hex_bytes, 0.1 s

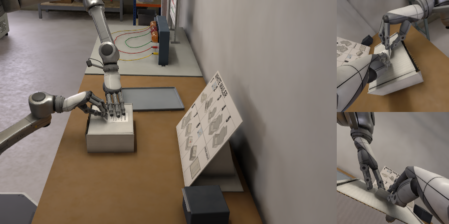R -221 670 1285, 78 62 11, 62 -78 -1, 1, tips 17 39 135, 25 55 136, 6 57 135, -11 55 132. L -208 711 1410, -1 100 6, -30 -6 95, 42, tips 30 -105 101, 29 -155 104, 5 -171 104, -19 -157 104. Base. Camera 779, 2 46 89, 100 -5 0

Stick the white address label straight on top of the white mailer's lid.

8037F57ED800800800E5E7F27C77F58028407F980083C8018008447FF800800800800800800BEE8008008008008008007FE7EB7FA800800800800800800
